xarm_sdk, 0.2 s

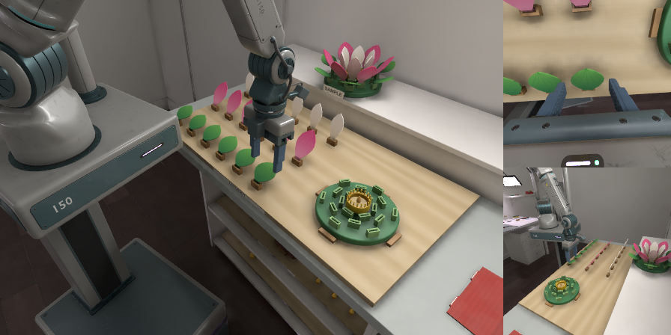R 344 305 83, -1 -6 -100, 98 -22 0, 65. Base. Camera 689 -186 549, -48 61 -63, 79 61 -2
arm.set_servo_cartesian([344.1, 304.6, 82.9, 179.9, 3.2, 77.4])
arm.set_gripper_position(500)
base.move(0.0, 0.0, 0.0)

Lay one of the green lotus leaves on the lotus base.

arm.set_servo_cartesian([344.2, 303.8, 66.8, 179.9, 3.3, 77.4])
base.move(0.2, 0.0, 0.0)
